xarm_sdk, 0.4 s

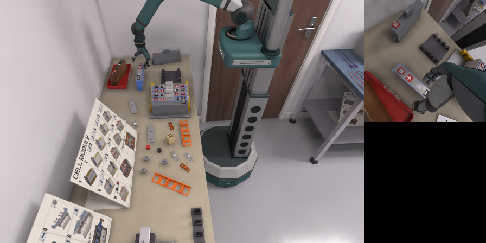R 636 -137 130, 60 4 -80, -80 -5 -60, 59, tips 15 10 124, 21 84 126, 4 84 126. Base. Camera 350 1109 936, 0 -67 -74, -100 0 -1
arm.set_servo_cartesian([635.7, -137.1, 130.5, -143.2, 0.1, -86.7])
arm.set_gripper_position(524)
arm.move_thumb(14.7, 9.5, 124.4)
arm.move_index(21.1, 83.7, 125.5)
arm.move_middle(4.3, 83.7, 125.6)
base.move(0.0, 0.0, 0.0)

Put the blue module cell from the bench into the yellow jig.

arm.set_servo_cartesian([635.8, -137.1, 104.5, -142.7, 0.0, -87.2])
arm.set_gripper_position(525)
arm.move_thumb(14.7, 9.3, 124.4)
arm.move_index(21.1, 83.4, 125.6)
arm.move_middle(4.3, 83.9, 125.6)
base.move(0.1, 0.0, 0.0)
